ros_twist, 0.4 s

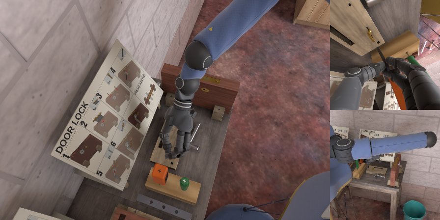R 535 -35 925, -21 64 -74, -92 12 36, 0, tips 0 -9 175, 15 11 178, -15 4 176. Base. Camera 355 164 1769, 32 -34 -89, -79 -62 -5

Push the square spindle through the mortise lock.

twist: {linear: {x: 0.076, y: -0.098, z: 0.089}, angular: {x: -0.97, y: -0.23, z: -0.03}}
gripper: {position: 0.000}
thumb: {thumb_x: 0.000, thumb_y: 0.000, thumb_z: 0.000}
index: {index_x: 0.000, index_y: 0.000, index_z: 0.000}
middle: {middle_x: 0.000, middle_y: 0.000, middle_z: 0.000}
cmd_vel: {linear: {x: 0.000, y: 0.000}, angular: {z: 0.000}}
